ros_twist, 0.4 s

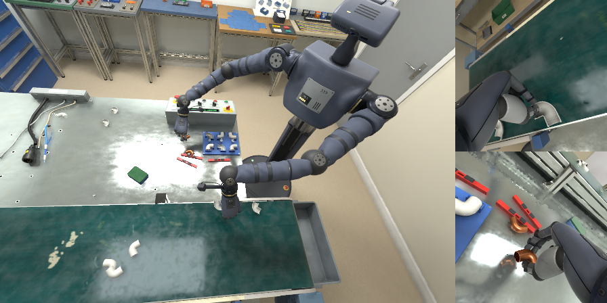R 463 -479 54, -1 0 -100, 78 63 -1, 17, tips 15 31 124, 23 63 125, 6 63 125, -9 40 61, -21 39 55. L 662 20 197, -14 -17 -98, -53 -82 22, 0, tips 15 -39 124, 16 -52 125, 6 -44 71, -10 -41 63, -21 -39 57. Base. Camera 899 121 1011, -48 -30 -83, -67 73 13

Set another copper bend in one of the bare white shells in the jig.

right_twist: {linear: {x: -0.070, y: 0.100, z: 0.056}, angular: {x: 0.01, y: 0.00, z: 1.34}}
right_gripper: {position: 0.002}
right_thumb: {thumb_x: 0.000, thumb_y: 0.000, thumb_z: 0.000}
right_index: {index_x: 0.000, index_y: 0.000, index_z: 0.000}
right_middle: {middle_x: 0.000, middle_y: 0.000, middle_z: 0.000}
right_ring: {ring_x: -0.002, ring_y: 0.002, ring_z: -0.001}
right_little: {little_x: 0.000, little_y: 0.003, little_z: -0.003}
left_twist: {linear: {x: 0.000, y: 0.000, z: 0.000}, angular: {x: 0.00, y: 0.00, z: 0.00}}
left_gripper: {position: 0.000}
left_thumb: {thumb_x: 0.000, thumb_y: 0.000, thumb_z: 0.000}
left_index: {index_x: 0.000, index_y: 0.000, index_z: 0.000}
left_middle: {middle_x: 0.000, middle_y: 0.000, middle_z: 0.000}
left_ring: {ring_x: 0.000, ring_y: 0.000, ring_z: 0.000}
left_little: {little_x: -0.001, little_y: 0.000, little_z: -0.003}
cmd_vel: {linear: {x: 0.000, y: 0.000}, angular: {z: 0.000}}
